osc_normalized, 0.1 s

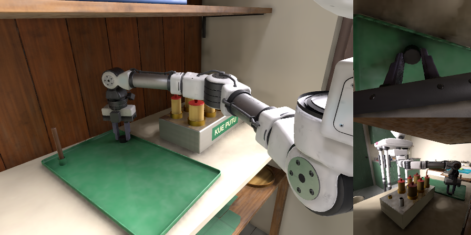R 888 76 25, 0 0 -100, -71 -71 0, 31. Base. Camera 154 345 420, 75 -53 -40, -59 -81 -3

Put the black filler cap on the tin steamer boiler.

[-0.006, -0.001, 0.069, 0.000, 0.000, 0.000, 0.99, 0.000, 0.000, 0.000]
